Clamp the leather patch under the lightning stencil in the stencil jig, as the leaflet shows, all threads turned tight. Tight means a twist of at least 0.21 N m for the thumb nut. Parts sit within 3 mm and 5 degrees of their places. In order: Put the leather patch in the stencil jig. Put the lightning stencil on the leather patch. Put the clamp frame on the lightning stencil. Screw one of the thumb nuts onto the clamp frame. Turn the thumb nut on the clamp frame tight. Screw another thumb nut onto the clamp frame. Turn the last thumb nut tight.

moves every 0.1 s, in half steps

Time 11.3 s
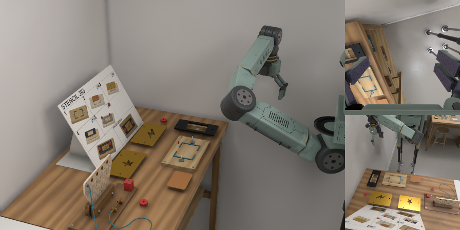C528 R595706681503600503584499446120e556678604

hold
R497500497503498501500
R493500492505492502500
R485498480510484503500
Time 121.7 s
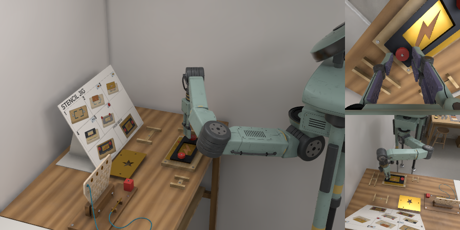C528 R523742672498600501412499453038e536700584

R507424496515500524540
R509430495521500534540
R510434494523500538540
R512436493524500539540
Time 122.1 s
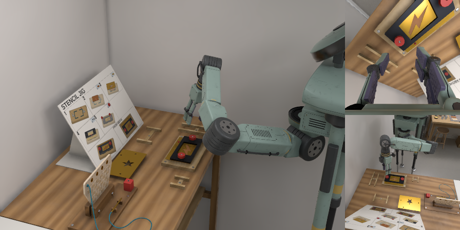C528 R525726671475596515413485452058e541693575

R512436493524500539500
R510436494524500539500
R510438494524500539500
R510438494524500539500
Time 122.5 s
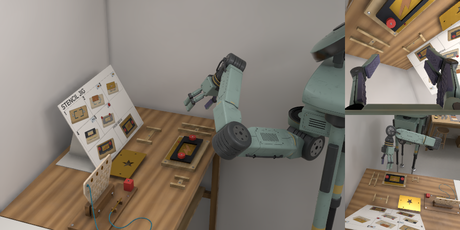C528 R527712669448579532421469448090e548691564

R510442494521500534500
R510448494519500531500
R507464496514500522500
R503478498509500515500
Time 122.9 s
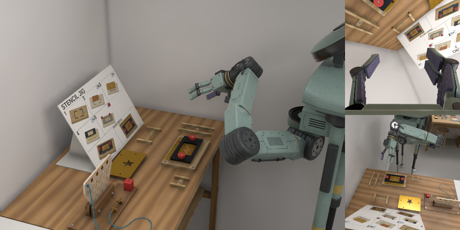C528 R529701668432560541429459442090e553692558

R500490500
R500496500
hold
hold
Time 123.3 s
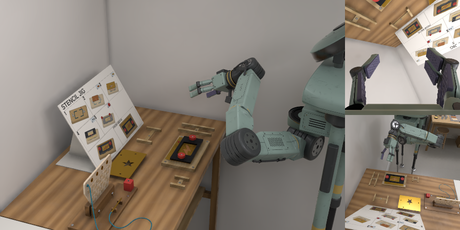C528 R529699668430557543430458442090e553692558

hold
hold
hold
hold
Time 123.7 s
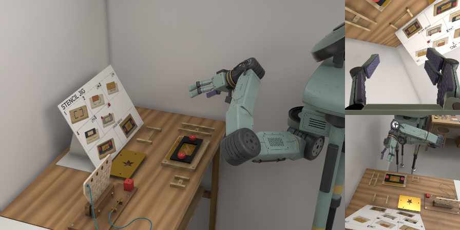C528 R529699668430557543430458442090e553692558

hold
hold
hold
hold
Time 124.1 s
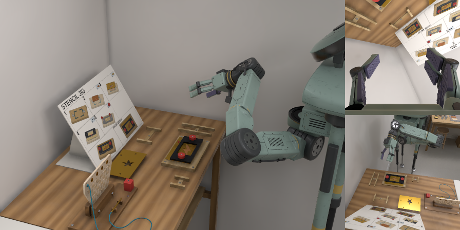C528 R529699668430557543430458442090e553692558

done
